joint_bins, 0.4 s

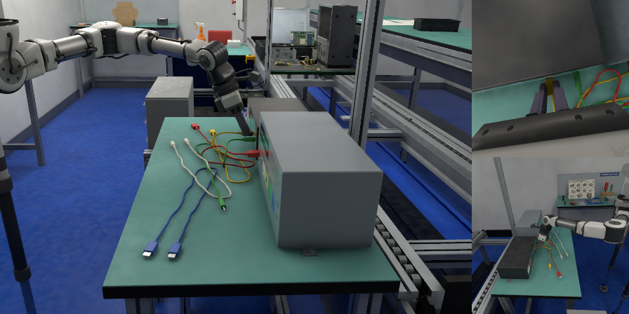R joints -63 96 93 100 -80 -67 -41, 833 113 60, 41 0 -91, -1 -100 0, 14. Torso joints 618. Base. Camera 733 -1011 428, 6 93 -37, 100 -6 2

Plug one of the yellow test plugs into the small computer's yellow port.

130 127 128 125 128 128 129 1 128 128 128 128
